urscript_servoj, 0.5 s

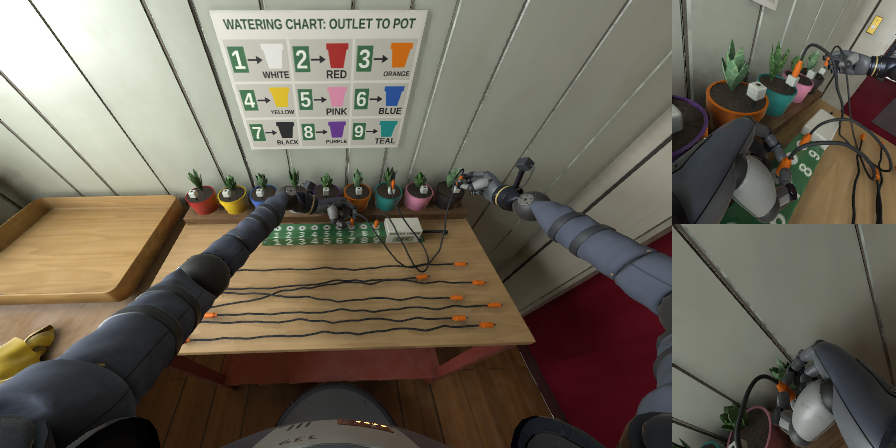R joints 57 60 -70 69 117 -9 39, 721 -394 145, 55 75 -38, 79 -61 -7, 2, tips 17 35 106, 18 58 108, 6 45 63, -10 43 55, -22 42 50. L joints 54 8 -49 44 105 -61 -12, 610 -58 57, -50 -67 -54, -81 59 1, 2, tips 17 -34 106, 19 -57 108, 7 -45 63, -10 -43 56, -22 -42 51. Torso joints 681. Base. Head 0 48. Camera 130 -1 591, 67 0 -74, 0 -100 0
servoj([0.9999, 1.0452, -1.2151, 1.2108, 2.0371, -0.1552, 0.6835]) # right
rq_move(251) # right
set_thumb([0.017, 0.035, 0.106]) # right
set_index([0.018, 0.058, 0.108]) # right
set_middle([0.006, 0.045, 0.063]) # right
set_ring([-0.010, 0.043, 0.055]) # right
set_little([-0.022, 0.042, 0.050]) # right
servoj([0.9362, 0.1438, -0.8490, 0.7680, 1.8272, -1.0608, -0.2138]) # left
rq_move(248) # left
set_thumb([0.017, -0.034, 0.106]) # left
set_index([0.019, -0.057, 0.108]) # left
set_middle([0.007, -0.045, 0.063]) # left
set_ring([-0.010, -0.043, 0.056]) # left
set_little([-0.022, -0.042, 0.051]) # left
set_torso([0.681])
set_base([0.000, 0.000, 0.0000])
set_head([-0.0016, 0.8374])

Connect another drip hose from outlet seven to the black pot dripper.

servoj([0.9405, 1.0283, -1.1418, 1.1982, 2.0501, -0.1470, 0.6091]) # right
rq_move(255) # right
set_thumb([0.017, 0.040, 0.104]) # right
set_index([0.019, 0.053, 0.105]) # right
servoj([0.9243, 0.1520, -0.8533, 0.7950, 1.8024, -1.0290, -0.2410]) # left
rq_move(255) # left
set_thumb([0.018, -0.040, 0.104]) # left
set_index([0.020, -0.051, 0.105]) # left
set_little([-0.021, -0.041, 0.052]) # left
set_base([0.000, 0.000, -0.0005])
